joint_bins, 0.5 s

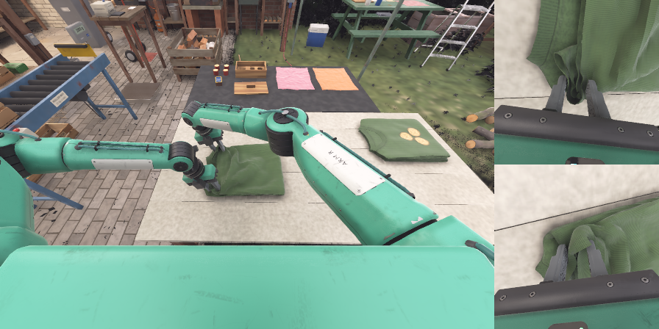R joints 80 -19 -106 40 84 -90 -119, 639 134 38, 0 -31 -95, 0 -95 31, 29. L joints 80 49 -106 124 74 -57 76, 437 137 40, 1 -30 -95, -1 -95 30, 30. Torso joints 644. Base. Head 0 54. Camera 129 3 625, 58 0 -81, 0 -100 0

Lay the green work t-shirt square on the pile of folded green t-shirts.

128 137 140 141 130 144 131 137 136 124 124 129 126 104 136 144 128 128 128 128 128 128
